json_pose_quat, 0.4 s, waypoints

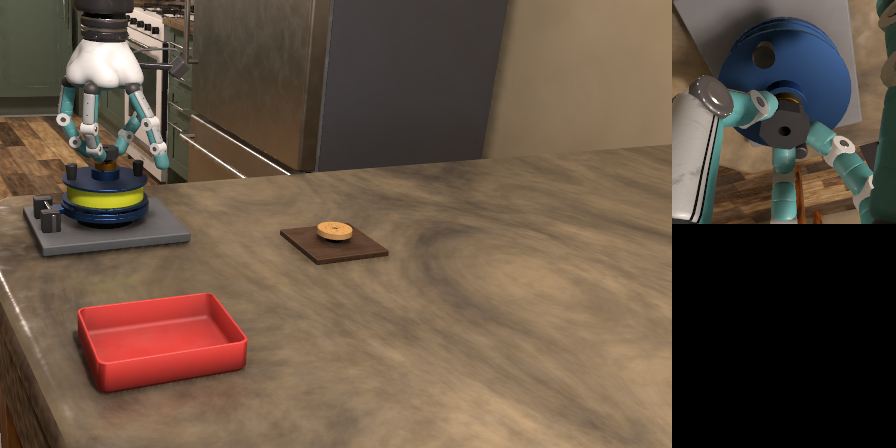R 494 134 123, 0 -1 -100, -100 -2 0, 27, tips 0 -21 145, 89 -29 145, 13 18 145, -13 18 146, -89 -29 145. Base. Camera -59 -788 421, 71 62 -34, 68 -72 10
{"arm": {"position": [0.494, 0.134, 0.123], "rotation": [0.002, 0.715, -0.699, 0.003], "gripper": 0.027, "thumb": [0.000, -0.021, 0.145], "index": [0.089, -0.029, 0.145], "middle": [0.013, 0.018, 0.145], "ring": [-0.013, 0.018, 0.146], "little": [-0.089, -0.029, 0.145]}, "base": [0.000, 0.000, 0.000]}

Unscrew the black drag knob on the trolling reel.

{"arm": {"position": [0.493, 0.134, 0.126], "rotation": [-0.002, 0.745, -0.667, 0.003], "gripper": 0.012, "thumb": [0.000, -0.002, 0.134], "index": [0.089, -0.029, 0.146], "middle": [0.000, 0.004, 0.135], "ring": [0.001, 0.003, 0.135], "little": [-0.089, -0.028, 0.146]}}
